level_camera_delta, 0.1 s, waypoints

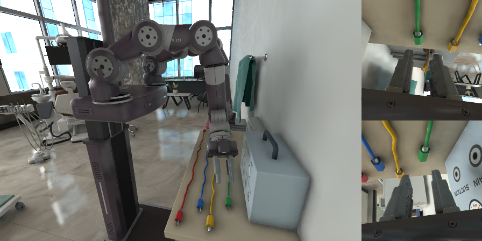R 132 353 434, -1 75 -66, 100 0 -2, 31. L 270 356 909, 28 74 61, -91 0 41, 28. Base. Camera 428, -1 33 95, 100 3 0

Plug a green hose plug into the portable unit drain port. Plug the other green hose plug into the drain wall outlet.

R505510492494506500500 L510508510505494498500 B501500500
